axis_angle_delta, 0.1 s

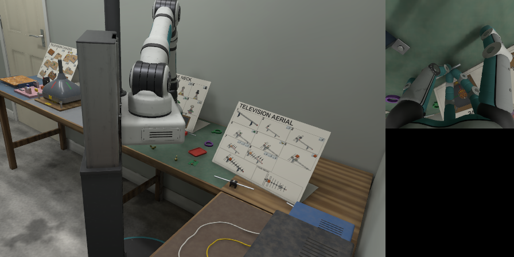R 238 522 26, 13 12 -98, 74 65 18, 3, tips 0 -8 147, 89 -29 145, 6 8 146, -6 8 147, -89 -29 145. Base. Camera -28 -948 676, 23 89 -40, 97 -22 7

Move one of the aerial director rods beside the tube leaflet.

position: 0.0 0.0 0.0; gripper: 0.4; thumb: 0.0 -0.1 0.0; index: 0.0 0.0 0.0; middle: 0.0 0.1 0.0; ring: 0.0 0.1 0.0; little: 0.0 0.0 0.0
base: 0.0 0.0 0.0
